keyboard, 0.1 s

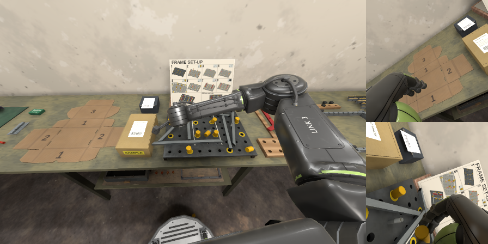R 2 432 447, 37 88 30, -40 -14 91, 18, tips 15 31 124, 24 64 126, 6 63 125, -10 43 56, -22 42 51. L -472 214 120, 0 100 0, 18 0 -98, 96, tips 15 12 123, 21 -106 124, 4 -106 125, -13 -107 122, -28 -104 102. Base. Head -10 45. Camera 1393, 0 71 71, 100 0 0

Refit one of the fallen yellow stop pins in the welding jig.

R> d5 r1 w4 k2 j3 x15
